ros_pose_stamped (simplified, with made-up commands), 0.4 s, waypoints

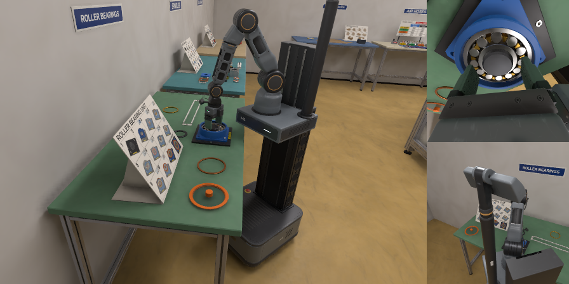R 309 -135 74, -1 0 -100, -96 -26 1, 82. Base. Camera 1133 857 677, -56 -67 -49, -78 62 5
pose: {position: {x: 0.3092, y: -0.1353, z: 0.0737}, orientation: {x: 0.795, y: -0.607, z: -0.004, w: 0.001}}
gripper: {position: 0.0817}
base: {forward: 0.0000, left: 0.0000, turn_left: 0.000}

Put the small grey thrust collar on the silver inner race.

pose: {position: {x: 0.3097, y: -0.1360, z: 0.0516}, orientation: {x: 0.794, y: -0.607, z: -0.002, w: 0.000}}
